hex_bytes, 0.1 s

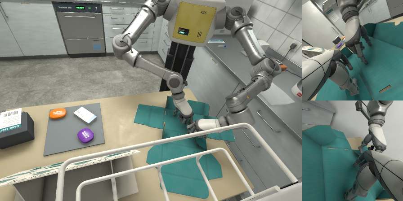R 250 669 511, 0 100 -1, 60 -1 -80, 57, tips 10 0 133, 16 99 135, 7 47 79, -11 43 70. L 298 654 413, -15 99 -5, 98 14 -15, 17, tips 16 -27 123, 17 -73 123, 7 -47 80, -11 -43 71. Base. Camera 686, 9 72 69, 99 -12 0

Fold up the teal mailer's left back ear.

8008008008008008007998008008008008008008008008008008008007FA89E79F800800800D51800800800800800800800800800800800800800800800
